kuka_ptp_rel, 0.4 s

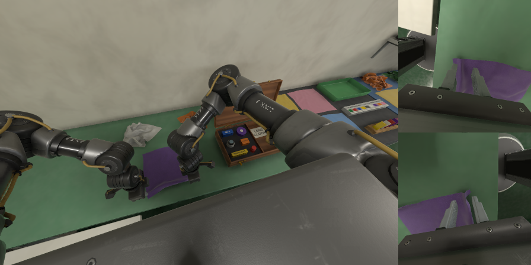R joints 82 -3 -122 117 -65 -22 118, 313 -47 54, 0 0 -100, -100 1 0, 32. L joints 81 20 -125 129 -65 -30 104, 314 181 54, 0 0 -100, 100 -1 0, 32. Torso joints 824. Base. Camera 118 -21 708, 54 -17 -83, -29 -96 0

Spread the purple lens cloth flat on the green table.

R: PTP_REL {A1 3.94, A2 3.81, A3 2.73, A4 -6.88, A5 1.13, A6 7.51, A7 -10.33}
L: PTP_REL {A1 5.19, A2 2.34, A3 2.52, A4 -7.52, A5 1.88, A6 9.72, A7 -9.52}
SET_torso({t1 1.0})
